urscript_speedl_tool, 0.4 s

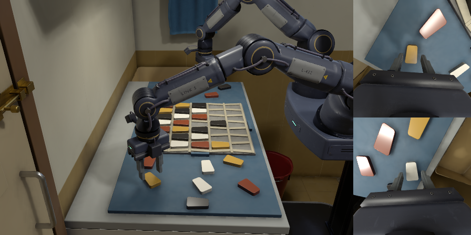R 125 602 1500, 0 100 0, -37 1 93, 48. L -85 602 775, 0 100 0, 83 0 56, 48. Base. Camera 650, -1 48 88, 100 2 0

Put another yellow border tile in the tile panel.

speedl(in_tool([0.000, 0.001, 0.003, 0.00, 0.00, 0.00]), a=5) # right
rq_move(143) # right
speedl(in_tool([-0.001, -0.001, 0.003, 0.01, 0.00, -0.01]), a=5) # left
rq_move(144) # left
set_base([0.000, 0.000, 0.000])
